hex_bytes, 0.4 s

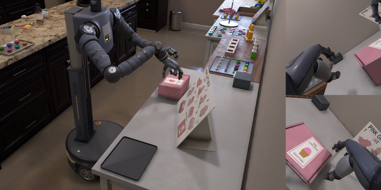R 200 813 1575, 2 100 0, 99 -2 -12, 81, tips 15 -1 124, 24 94 125, 7 95 126, -10 40 66, -21 39 60. L 236 828 1862, 64 69 -34, -61 72 32, 40, tips 15 -20 124, 24 -75 125, 7 -74 125, -10 -40 66, -22 -39 59. Base. Camera 964, 1 52 86, 100 -3 0

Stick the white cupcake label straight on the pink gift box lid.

5DB73678280080080029780080080080080080080080080080080080080080080080080080080080080094B800800800800800800800800800800800800800800800800800800
